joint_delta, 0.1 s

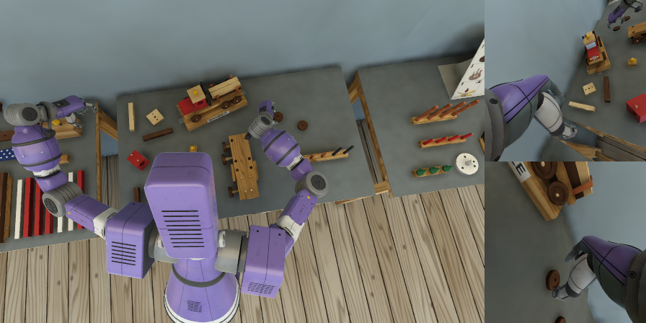R joints 87 32 -69 90 20 -74 21, 646 -172 52, 23 -52 -82, 91 41 0, 41, tips 15 8 125, 15 86 126, 6 43 75, -10 40 66. L joints 56 71 13 80 86 -98 -35, 444 520 237, 0 0 -100, -88 47 0, 38, tips 15 -10 124, 15 -82 125, 7 -43 74, -10 -40 66. Torso joints 428. Base. Camera 127 -119 1181, 24 4 -97, 15 -99 0

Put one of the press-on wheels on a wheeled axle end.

R491503499486495520498501t500500500i500500500m500500500r500500499 L501500499500500500500501t500500500i500500500m500500500r500500500 B500500500
